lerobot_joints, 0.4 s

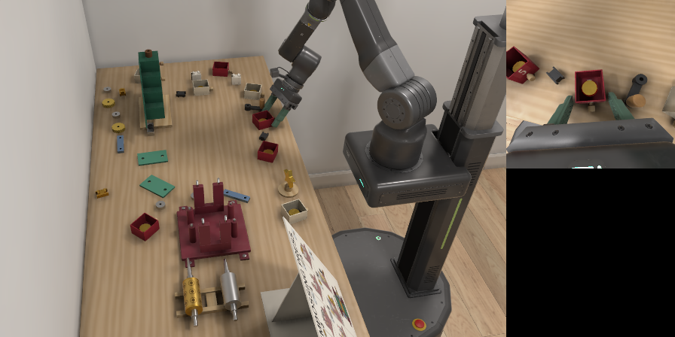R joints 59 52 98 63 38 -129, 360 -321 20, 55 16 -82, 28 -96 0, 66. Torso joints 487. Base. Camera 703 1091 1097, -15 -73 -67, -98 18 2
{"j1.pos": 59.2, "j2.pos": 52.3, "j3.pos": 97.7, "j4.pos": 62.7, "j5.pos": 38.5, "j6.pos": -129.0, "grip.pos": 60, "t1.pos": 487.4, "forward.pos": 0.0, "left.pos": 0.0, "turn_left.pos": 0.0}

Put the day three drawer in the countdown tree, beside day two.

{"j1.pos": 59.2, "j2.pos": 52.3, "j3.pos": 97.8, "j4.pos": 62.7, "j5.pos": 38.5, "j6.pos": -128.9, "grip.pos": 42, "t1.pos": 487.5, "forward.pos": 0.1, "left.pos": -0.1, "turn_left.pos": 0.0}
